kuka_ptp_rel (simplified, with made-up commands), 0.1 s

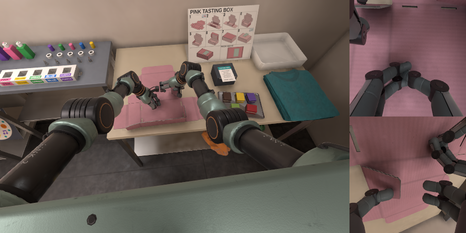R joints 41 -10 40 16 -61 -94, 677 -49 55, 32 39 -87, -13 92 37, 44, tips 0 -31 130, 12 31 130, -12 31 131. L joints 54 -10 9 23 -61 -3, 610 24 16, 2 -44 -90, -100 0 -2, 0, tips 0 -4 140, 12 -2 144, -12 5 137. Torso joints 804. Base. Camera 114 -10 748, 49 -6 -87, -13 -99 0

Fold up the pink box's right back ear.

R: PTP_REL {A1 0.45, A2 -0.15, A3 -2.00, A4 1.06, A5 1.66, A6 -0.74}
R: GRIP(46.1)
L: GRIP(0.4)
